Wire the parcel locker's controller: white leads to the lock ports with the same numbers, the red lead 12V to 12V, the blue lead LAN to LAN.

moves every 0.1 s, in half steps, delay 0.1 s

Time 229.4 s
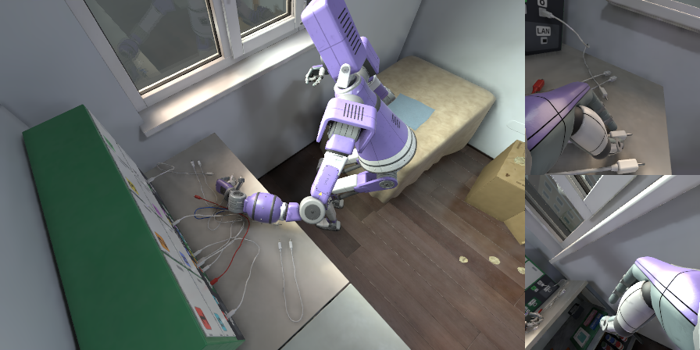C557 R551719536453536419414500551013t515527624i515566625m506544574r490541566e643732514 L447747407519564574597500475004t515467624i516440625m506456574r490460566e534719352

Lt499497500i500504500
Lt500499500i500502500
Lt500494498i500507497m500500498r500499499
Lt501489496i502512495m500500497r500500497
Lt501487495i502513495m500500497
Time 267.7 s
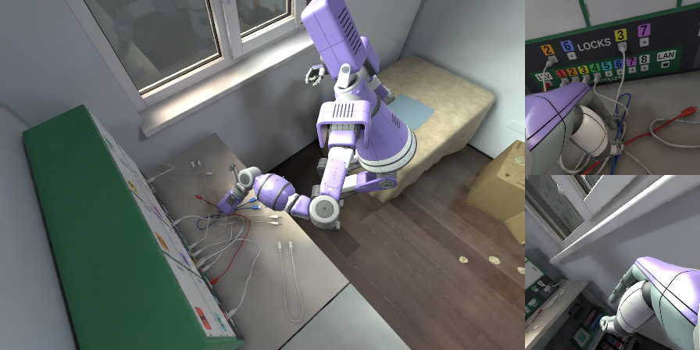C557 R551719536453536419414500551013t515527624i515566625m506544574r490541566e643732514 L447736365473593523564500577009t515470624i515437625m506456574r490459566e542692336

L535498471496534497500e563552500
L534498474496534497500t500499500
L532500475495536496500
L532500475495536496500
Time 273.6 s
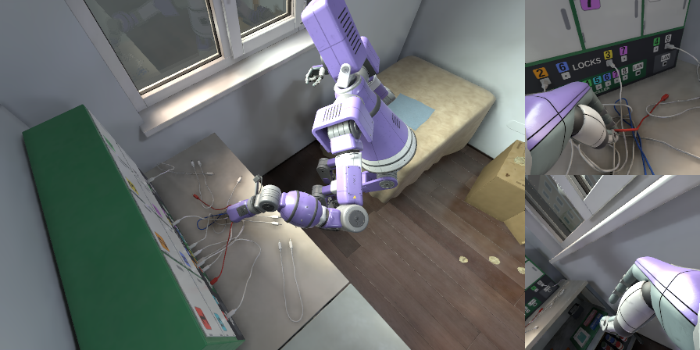C557 R551719536453536419414500551013t515527624i515566625m506544574r490541566e643732514 L459725356475589537589505546000t512455623i516446626m506456565r490458558e564707338

Lt503499500m500501504r500501503
L499498503t503499500i501503499m500500503r500501503
L497494508m500500503
L495490512t503500500r500500502
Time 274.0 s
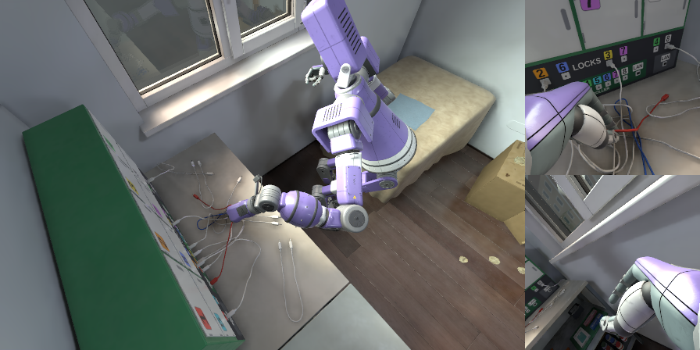C557 R551719536453536419414500551013t515527624i515566625m506544574r490541566e643732514 L459725357475589537588505546000t513456624i516446626m506456569r490459561e564707337

L494488514i500503499
L494488514m500500501
Lr500500501
hold
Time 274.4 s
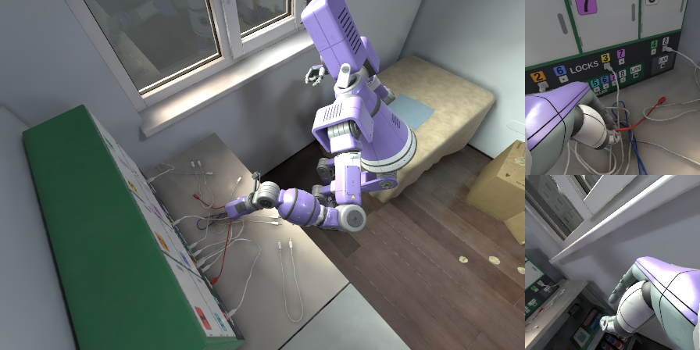C557 R551719536453536419414500551013t515527624i515566625m506544574r490541566e643732514 L458723359475589537588505546000t514457624i516445626m506456571r490459563e562705337

hold
L493488508506488504500
L483474515511474508500m500500501
L470464524513468509500
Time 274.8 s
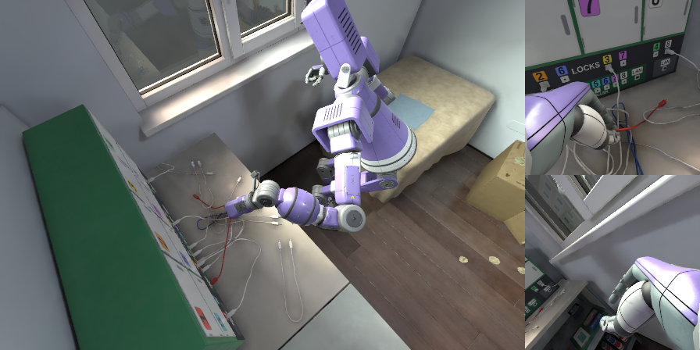C557 R551719536453536419414500551013t515527624i515566625m506544574r490541566e643732514 L457721359472588538586505552000t514457624i516445626m506456571r490459564e561706337

L462460531515468508500
L457460531515468508500
L457462531513470509500e451458491
L473474523507480505500
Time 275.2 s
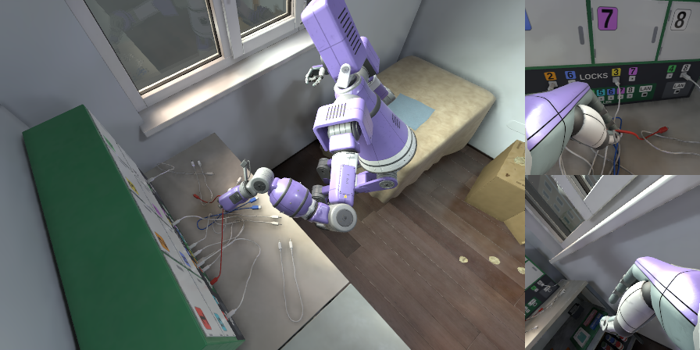C557 R551719536453536419414500551013t515527624i515566625m506544574r490541566e643732514 L447712365456581539569503572000t514457624i516442627m506456572r490459564e551700336

L490488512
L498494505501500502500
hold
L498496505501498502500
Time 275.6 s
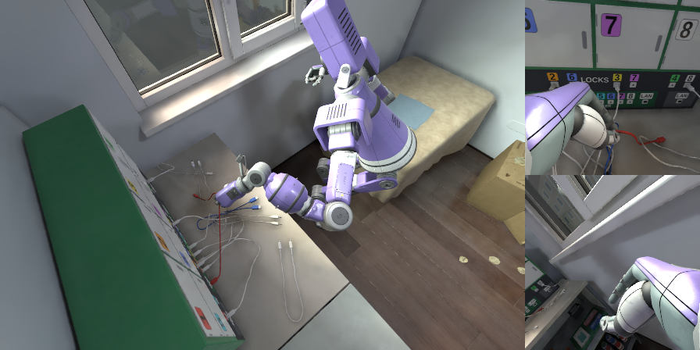C557 R551719536453536419414500551013t515527624i515566625m506544574r490541566e643732514 L445711366454580538566503575000t514456624i515441627m506456572r490459564e549698335

L486480516506488504500
L472460525510478506500
L470442529507482505500
L477438525504492503500
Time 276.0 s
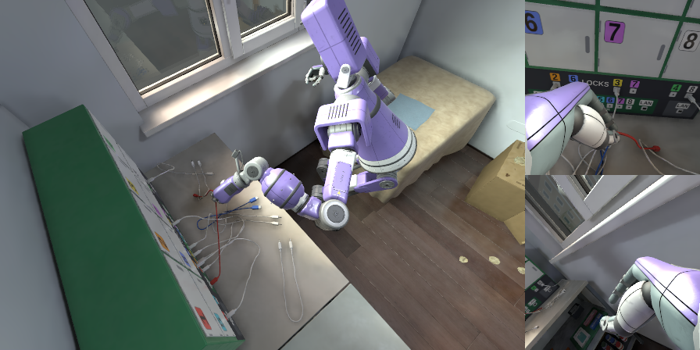C557 R551719536453536419414500551013t515527624i515566625m506544574r490541566e643732514 L442706369448577536558501581000t514456624i516441627m506456572r490459564e545694335

L484442517
L491452509
L495462507
L496474506
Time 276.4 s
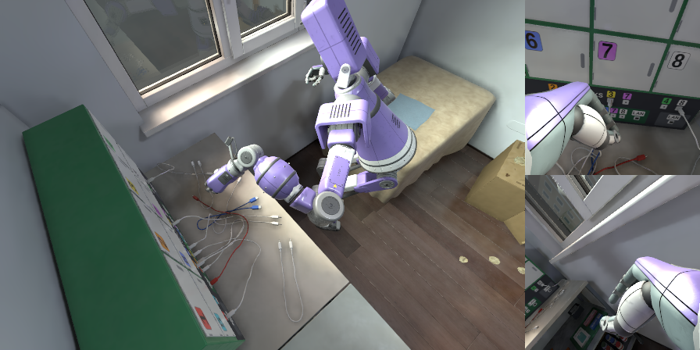C557 R551719536453536419414500551013t515527624i515566625m506544574r490541566e643732514 L439694372447577536557500582000t515457624i516445626m506456572r490459564e539682335

L497488504
hold
hold
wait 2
Re498500501 Le496512502
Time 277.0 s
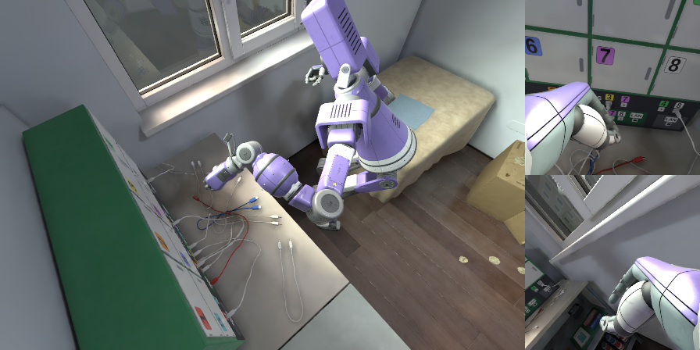C557 R551719536453536419414500551013t515527624i515566625m506544574r490541566e643732514 L438692373447577536557500582000t515457624i516445626m506456572r490459564e538679335

Le492522506
L500500500500498500500e490530507
Le488534508
Le488544511
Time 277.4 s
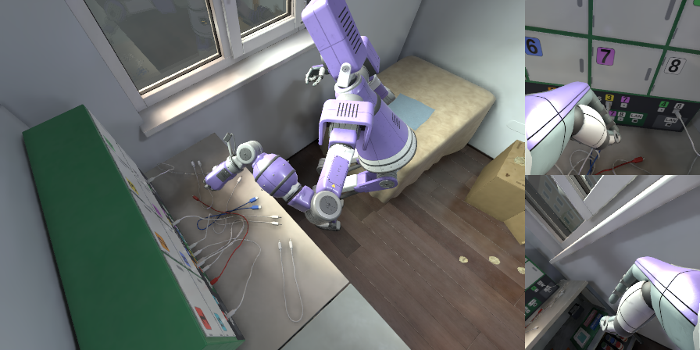C557 R551719536453536419414500551013t515527624i515566625m506544574r490541566e643731514 L438692373447576536556500583000t515457624i516445626m506456572r490459564e536682336

Le482554518
Le477562525
Le475566531
Le473564536
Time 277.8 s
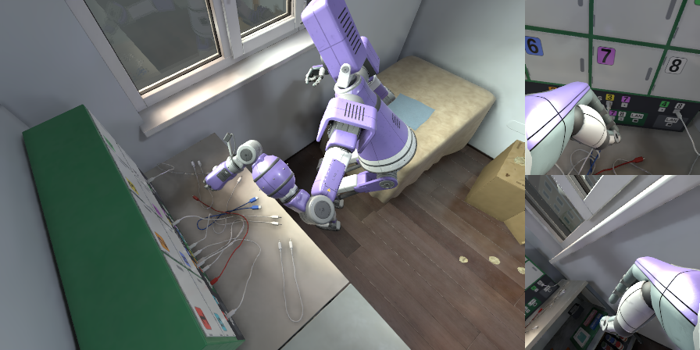C557 R551719536453536419414500551013t515527624i515566625m506544574r490541566e643732514 L438692373447576536556500583000t515457624i516445626m506456572r490459564e533693340

Le473560539
L500500500500500500500e471558544
Le469556549
Le469552554
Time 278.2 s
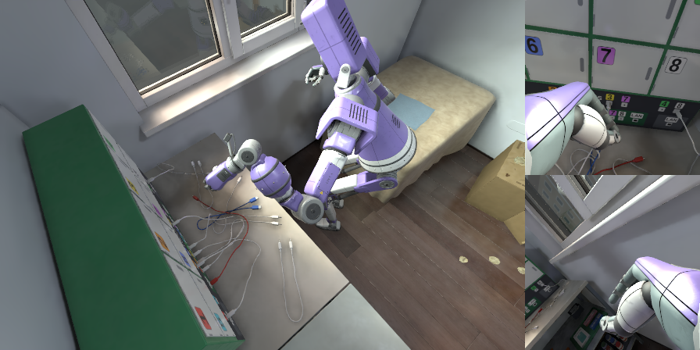C557 R551719536453536419414500551013t515527624i515566625m506544574r490541566e643732514 L438692373447576536556500583000t515457624i516445626m506456572r490459564e525709351

Le469548558
Le468540561
Le468536561
L499504503e472530559
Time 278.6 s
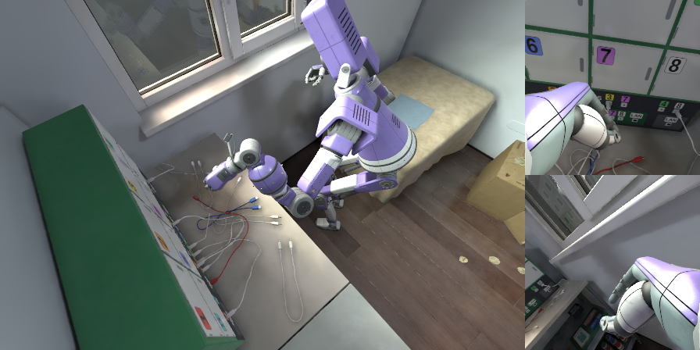C557 R551719536453536419414500551013t515527624i515566625m506544574r490541566e643732514 L438692373447576536556500583000t515457624i516445626m506456572r490459564e520716360

L498510510500498500500t500502500i500500499r500501501e484524544
L497518520501494502500t500509501i499494500m500500501r500501502
L495532534502490504500t500514500i499489499m500500502
L493544548502484504500i499490500r500500502
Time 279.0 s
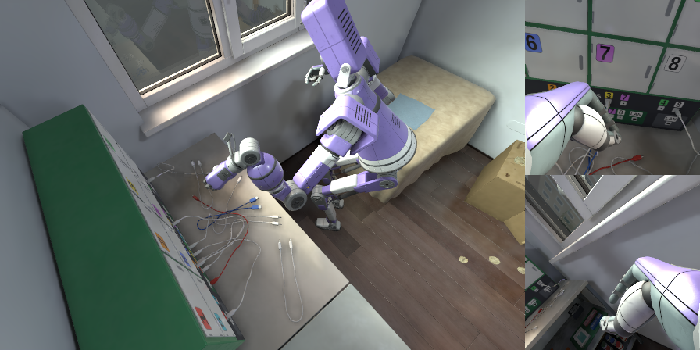C557 R551719536453536419414500551013t515527624i515566625m506544574r490541566e643732514 L438695376445576535554500584000t515462625i516443626m506456573r490460565e517724371

L491558563503480505500
L489564571504476507500t500503500
L489570575504476507500
L489570575504476507500
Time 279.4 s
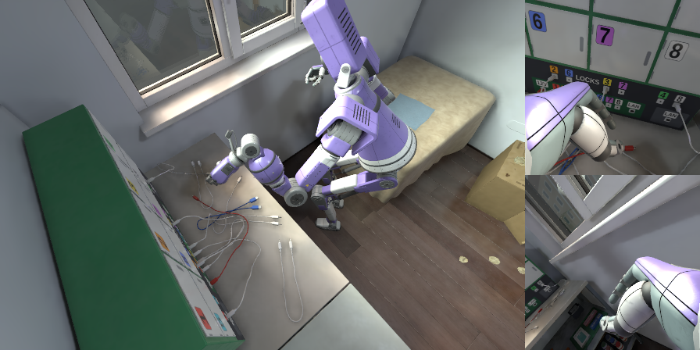C557 R551719536453536419414500551013t515527624i515566625m506544574r490541566e643732514 L436705387438573529543500590011t515471624i515435625m506456574r490460566e519730378

L489572580503474510500e516536559
L490570577502474508500
L489572575502474508500
L488570569502476508500
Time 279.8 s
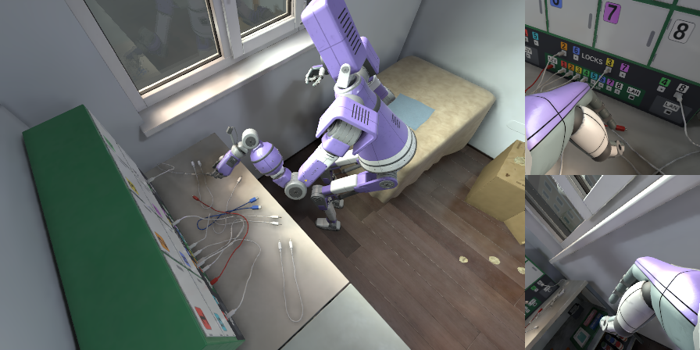C557 R551719536453536419414500551013t515527624i515566625m506544574r490541566e643732514 L433720403430569518525500597012t515472624i515435625m506456574r490460566e522738391

L491568558501480506500
L495560543501484506500
L497548524500490504500e510508520
L498536510501494502500e507504505
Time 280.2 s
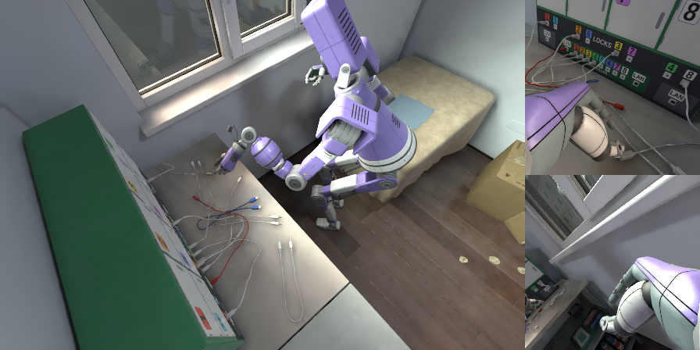C557 R551719536453536419414500551013t515527624i515566625m506544574r490541566e643732514 L431735416424564507509500600012t515472624i515435625m506456574r490460566e526742404

L499520503
hold
hold
hold
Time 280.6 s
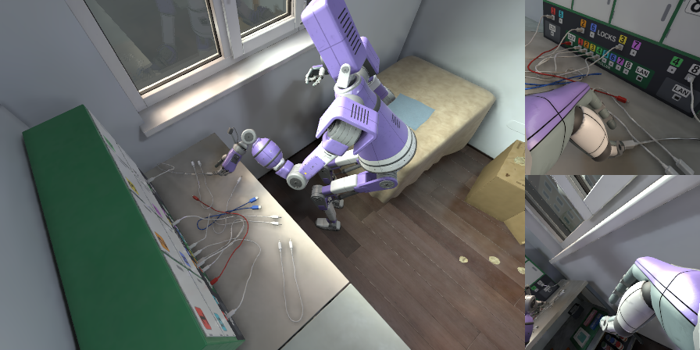C557 R551719536453536419414500551013t515527624i515566625m506544574r490541566e643732514 L431739416423564506508500600012t515472624i515435625m506456574r490460566e527743404

L487504497
L473510500
L462518501499500498500
L458524501
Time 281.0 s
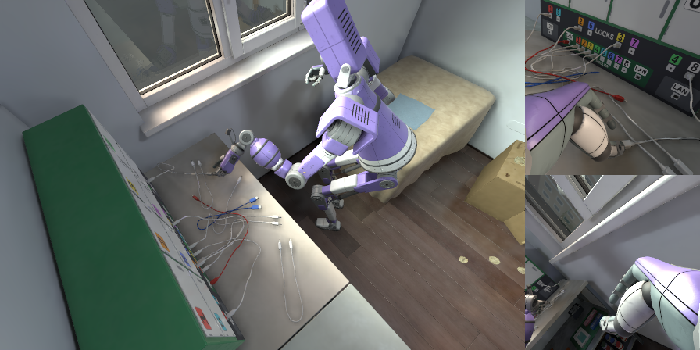C557 R551719536453536419414500551013t515527624i515566625m506544574r490541566e643732514 L426741416424564506508500600012t515472624i515435625m506456574r490460566e524741405

L469526500
L480526501
L491522500
L498518501
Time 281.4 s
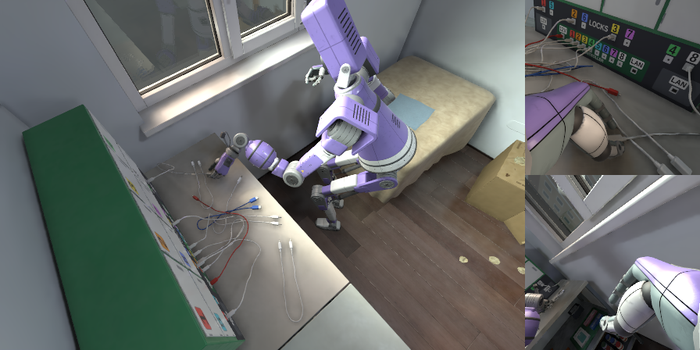C557 R551719536453536419414500551013t515527624i515566625m506544574r490541566e643732514 L421746416424565506508500600012t515472624i515435625m506456574r490460566e522740406

hold
L500504500
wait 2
Lt499496500i500503500
Lt499494500i500505500
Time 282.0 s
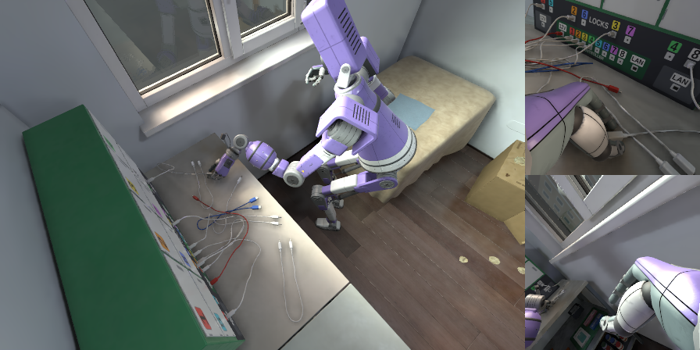C557 R551719536453536419414500551013t515527624i515566625m506544574r490541566e643732514 L421747416424565506508500600011t516472625i515435625m506456574r490460566e523741406

hold
Lt499495500i500505500
Lt499495500i500505500
Lt499495500i500505500
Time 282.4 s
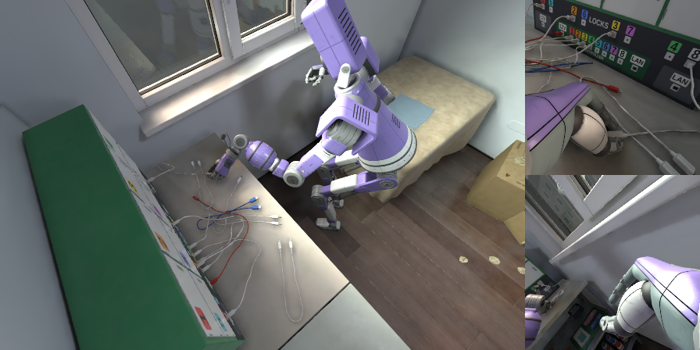C557 R551719536453536419414500551013t515527624i515566625m506544574r490541566e643732514 L421747416424565506508500600003t516466625i516440626m506456574r490460566e523741407

Lt499497499i500503499
Lt500493497i501507497m500500498r500500498
Lt500491496i502509496m500500497r500500497
Lt500494498i501505498m500500497
Lm500500497r500500497
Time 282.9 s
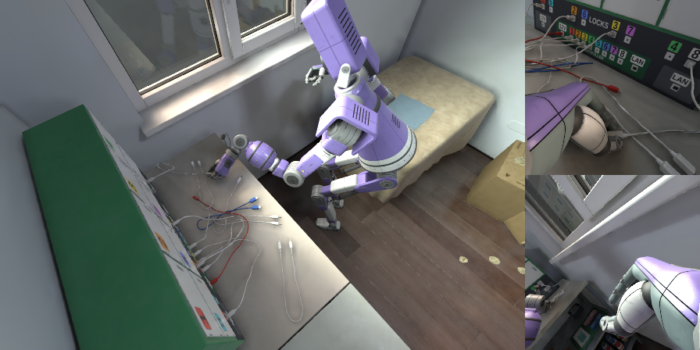C557 R551719536453536419414500551013t515527624i515566625m506544574r490541566e643732514 L421747416424565506508500600001t516465624i516442625m506456572r490460564e523741406

Lm500500497r500500497
Lm500500497
Lm500500497r500499498
hold
Le497498490
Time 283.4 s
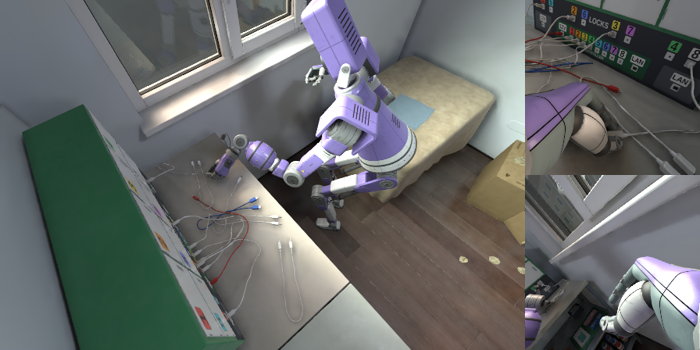C557 R551719536453536419414500551013t515527624i515566625m506544574r490541566e643732514 L421747416424565506508500600001t516465624i516442625m507456567r490459560e523741406

Le486490469
Le476480449
L500500500e470472441
Le469466444
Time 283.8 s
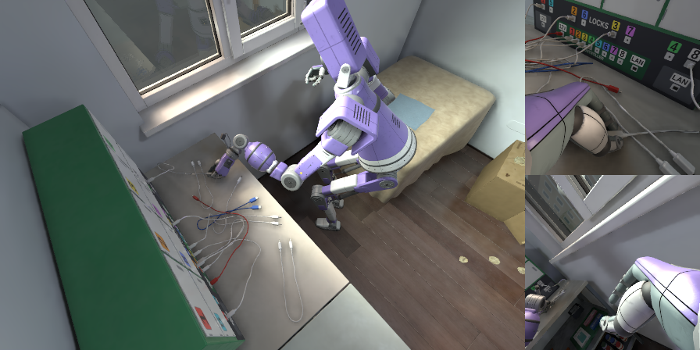C557 R551719536453536419414500551013t515527624i515566625m506544574r490541566e643732514 L421747416424564506508500600001t516465624i516442625m507456567r490459560e520738401

Le469462448
Le469460453
Le470460459
hold
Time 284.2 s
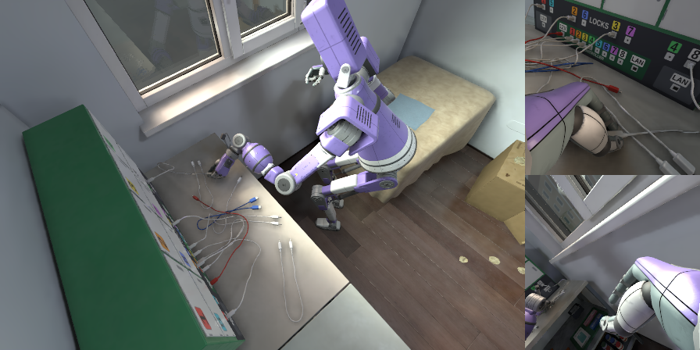C557 R551719536453536419414500551013t515527624i515566625m506544574r490541566e643732514 L421747417424564505508500600001t516465624i516442625m507456567r490459560e512729388

hold
L500500500
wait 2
L499492498500504500500
L498486496500510500500
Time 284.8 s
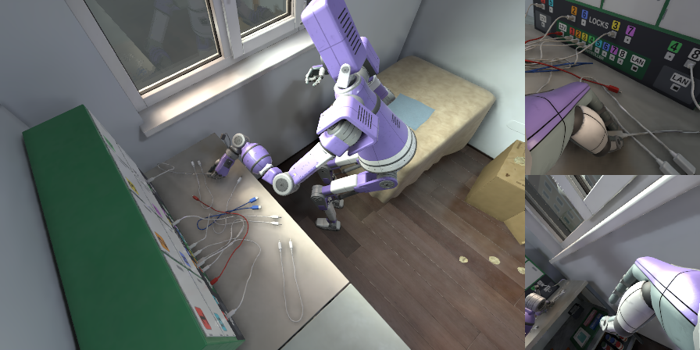C557 R551719536453536419414500551013t515527624i515566625m506544574r490541566e643732514 L421747416424565506508500600001t516465624i516442625m507456567r490459560e511728387

L495484487500516500500
L494488479500522500500
L491492473500530500500e517480435
L490496471500536500500e520472425
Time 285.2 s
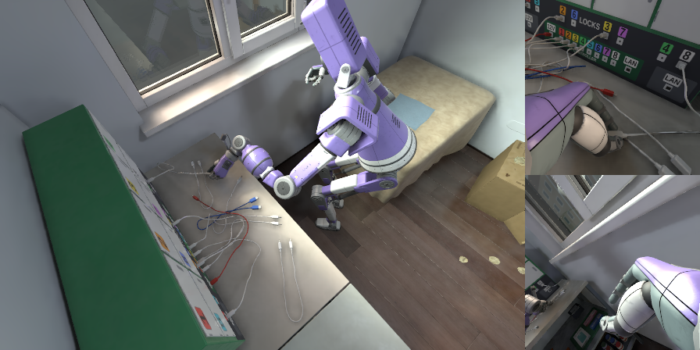C557 R551719536453536419414500551013t515527624i515566625m506544574r490541566e643732514 L420745414425565514518500598001t516465624i516442625m507456567r490459560e513726381

L490498471500536500500r500499499
L490498471500538500500
L491500473500538500500t501493498i501506498m500500499
L491500473500538500500t501494499i500505499
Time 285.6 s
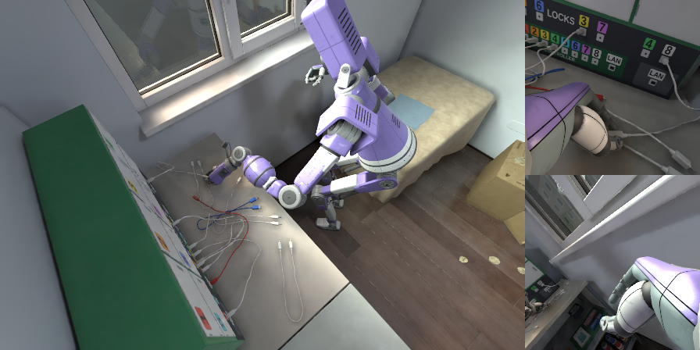C557 R551719536453536419414500551013t515527624i515566625m506544574r490541566e643732514 L418744409432565535547501589001t516465624i516442625m507456567r490458559e519719363

L489500474502538499500t501493498i501506498r500500499
L488500472502538499500t501492498i501508498m500500498
L488500472501538502500t501491497i501509497m500499498r500499498
L488502472500536500500t501490497i501510497m500499498r500499498
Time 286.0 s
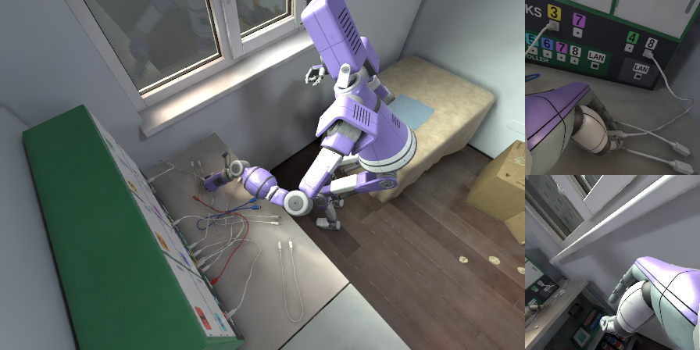C557 R551719536453536419414500551013t515527624i515566625m506544574r490541566e643732514 L416744404445565553569500572001t516465624i516442625m507456565r490458558e522711353

L488504472500532500500t501489496i502511496m500499498e500454473
L489504474501526502500r500500499
L493510481500520500500r500500499
L495514491502512499500t501491497i501509497
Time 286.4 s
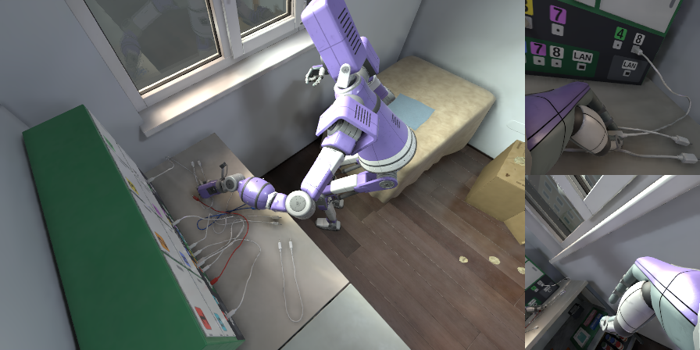C557 R551719536453536419414500551013t515527624i515566625m506544574r490541566e643732514 L414745399457564563583500556001t516465624i516442625m507455563r490457556e522703349

L498510496500506500500t501494498i501505498
Lt501495499i501504499m500501501r500501501
Lm500501502r500501502
Lm500501503r500501503
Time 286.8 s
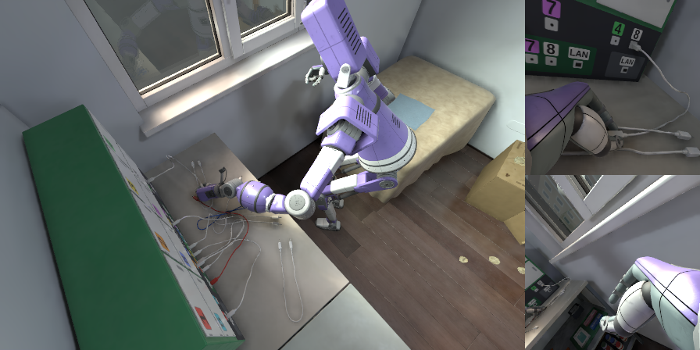C557 R551719536453536419414500551013t515527624i515566625m506544574r490541566e643732514 L414747398460565565585500552002t516465624i516441625m507455564r490458556e522703349

Lt500496499i500504499m500500501r500500501
Lt500499500i500502500m500500499r500500499
Lt500501500i500499500
Lt500502500
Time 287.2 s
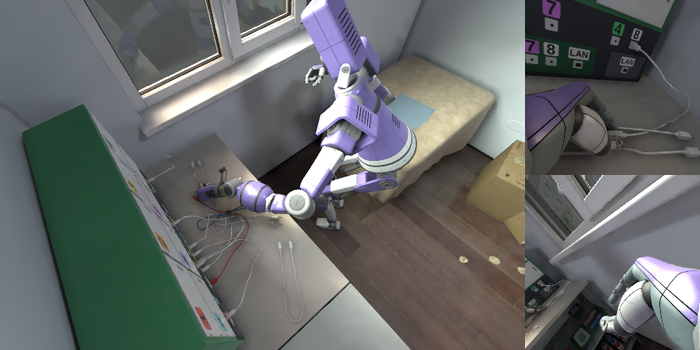C557 R551719536453536419414500551013t515527624i515566625m506544574r490541566e643732514 L414747398460565565585500552002t516465625i516441626m507456565r490458557e522703349

Lt500502500i500498500
Lt500503500i500497500
Lt500505500i499495500m500500501r500500501
Lm500502503r500501505
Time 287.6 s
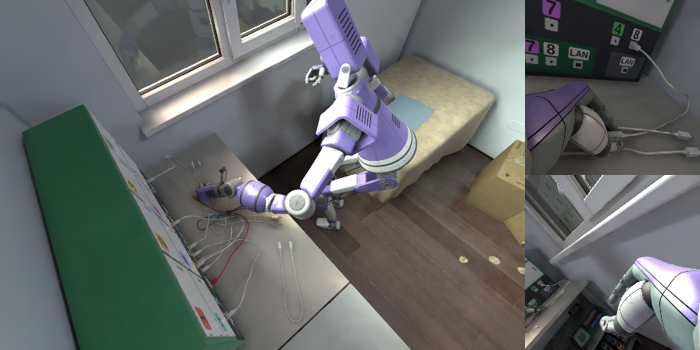C557 R551719536453536419414500551013t515527624i515566625m506544574r490541566e643732514 L414747398460565565585500552005t516468625i516439626m507456564r490458557e522703349

Lt499503500m500501507r500502506
Lr500501506
Lm500500504r500500504
Lm499499503r500500503
